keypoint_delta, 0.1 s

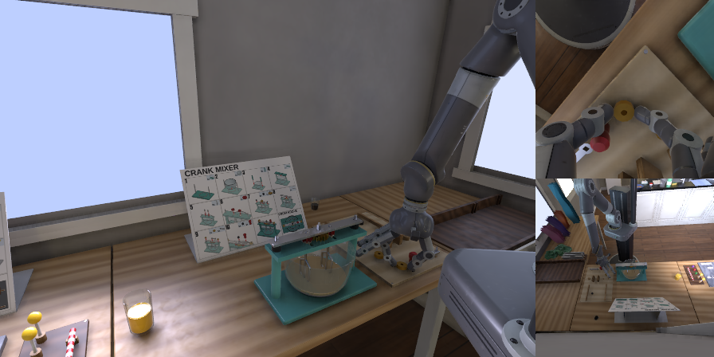R 404 507 729, -3 100 1, -92 -3 39, 28, tips 0 -28 176, 30 125 157, 0 23 178, -30 124 158. Base. Camera 1342, 0 32 95, 100 -1 0

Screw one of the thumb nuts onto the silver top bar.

R500499500482500507514500494t500504498i500493506m500492497r500491507 B500500500
